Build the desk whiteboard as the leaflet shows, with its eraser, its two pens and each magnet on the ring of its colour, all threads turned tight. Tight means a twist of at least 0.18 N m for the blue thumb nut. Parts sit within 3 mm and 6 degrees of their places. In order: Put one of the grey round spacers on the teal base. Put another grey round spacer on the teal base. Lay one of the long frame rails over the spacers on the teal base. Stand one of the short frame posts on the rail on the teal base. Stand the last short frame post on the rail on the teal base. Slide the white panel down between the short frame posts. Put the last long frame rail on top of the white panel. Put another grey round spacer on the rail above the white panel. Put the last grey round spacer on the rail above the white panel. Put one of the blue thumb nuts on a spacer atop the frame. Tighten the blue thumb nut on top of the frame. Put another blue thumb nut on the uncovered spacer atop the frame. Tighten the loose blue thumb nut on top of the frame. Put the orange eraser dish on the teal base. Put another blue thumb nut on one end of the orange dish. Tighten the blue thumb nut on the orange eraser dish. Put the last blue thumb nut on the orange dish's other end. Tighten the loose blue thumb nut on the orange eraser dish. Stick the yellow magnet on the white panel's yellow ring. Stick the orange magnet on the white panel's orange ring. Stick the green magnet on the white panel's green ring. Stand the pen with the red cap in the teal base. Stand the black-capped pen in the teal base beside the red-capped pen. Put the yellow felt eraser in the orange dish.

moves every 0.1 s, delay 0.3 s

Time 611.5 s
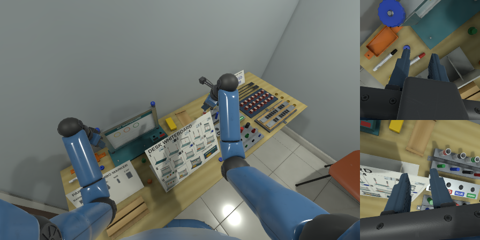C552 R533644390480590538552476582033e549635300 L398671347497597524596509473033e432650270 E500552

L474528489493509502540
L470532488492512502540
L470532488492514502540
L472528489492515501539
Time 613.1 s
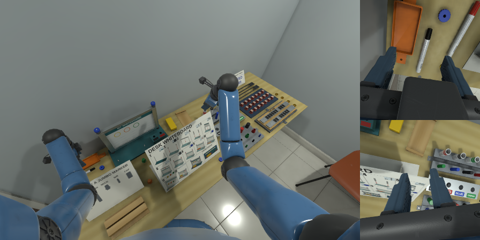C552 R533644390480590538552476582033e549635300 L363700340500600500561500421076e415642279 E500552

L500502500500500500460
L500514501500500500460
L499528502500501500460
L498537503500501500460
L499540503500501500460
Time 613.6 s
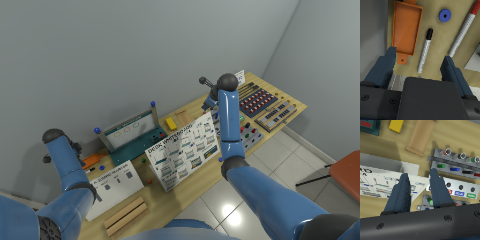C552 R533644390480590538552476582033e549635301 L362700341500600500559500420076e415641280 E500552

L499537503500501500472
L499531502
L500523501
L500516500
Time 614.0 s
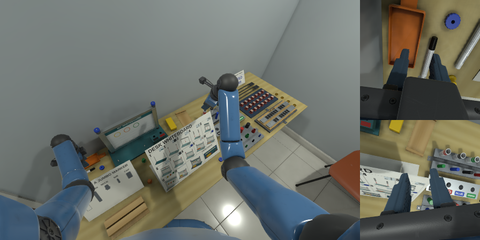C552 R533644390480590538552476582033e549635300 L362715342500600500558500419036e412639283 E500552

L500509499
hold
hold
L500499500
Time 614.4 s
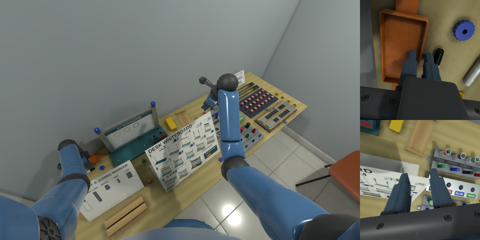C552 R533644390480590538552476582033e549635300 L362727342500600499558499419015e409635287 E500552

hold
hold
L500499500500500500485
hold
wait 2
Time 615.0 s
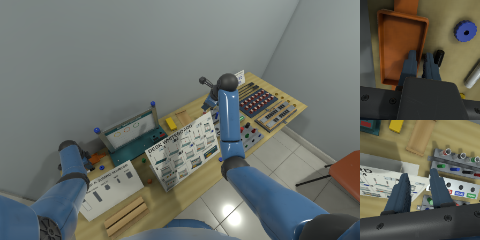C552 R533644390480590538552476582033e549635300 L362727342500600500558500419015e409635287 E500552

hold
L500500500
hold
hold
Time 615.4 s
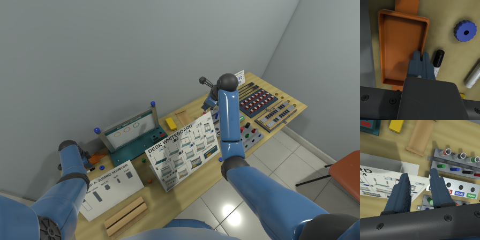C552 R533644390480590538552476582033e549635301 L362727342500600500558500419002e409635287 E500552

L500488500
L500476499
L500475495499499500500
L501479489498498500500
L501485479497494500500
L500489470496490501500
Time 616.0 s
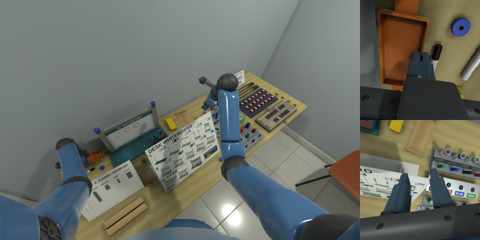C552 R533644390480590538552476582033e549635300 L362721342500600500558500419002e411638284 E500552

L501490465495487503500
L504488465494485504500
L508485472495485505500
L511482480496485506500
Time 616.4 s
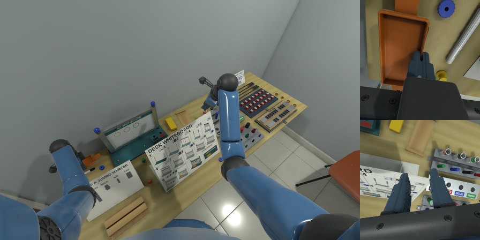C552 R533644390480590538552476582033e549635300 L362714332499600495567497426002e415643278 E500552

L516480490498487505500
L522478498499489504500
L531478506499492503500
L539480512500496502500
